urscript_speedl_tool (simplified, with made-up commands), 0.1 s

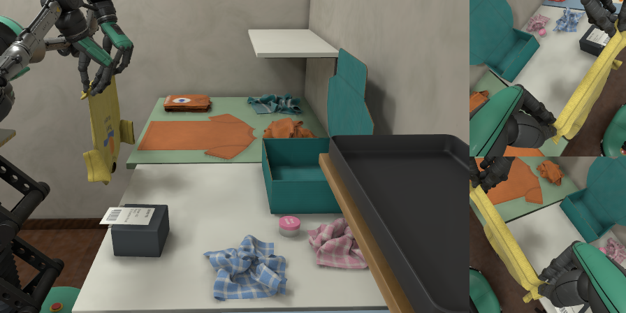R -366 281 1092, -30 95 -2, 85 27 45, 0, tips 14 37 125, 22 52 126, 3 52 126, -12 47 122, -28 49 110. L -371 282 1310, -29 96 -1, -88 -26 41, 0, tips 14 -41 125, 22 -52 126, 5 -51 126, -12 -47 122, -28 -49 109. Base. Camera 1418, 0 40 92, 100 0 0

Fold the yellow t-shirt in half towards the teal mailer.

right: speedl(in_tool([0.020, 0.034, 0.087, 0.06, 0.02, 0.00]), a=5)
right: rq_move(254)
right: set_thumb([0.000, 0.000, 0.000])
right: set_index([0.000, 0.000, 0.000])
right: set_middle([0.000, 0.000, 0.000])
right: set_ring([0.000, 0.000, 0.000])
right: set_little([0.000, 0.000, 0.000])
left: speedl(in_tool([-0.038, 0.003, 0.078, -0.05, 0.04, 0.00]), a=5)
left: rq_move(255)
left: set_thumb([0.000, 0.000, 0.000])
left: set_index([0.000, 0.000, 0.000])
left: set_middle([0.000, 0.000, 0.000])
left: set_ring([0.000, 0.000, 0.000])
left: set_little([0.000, 0.000, 0.000])
set_base([0.000, 0.000, 0.00])
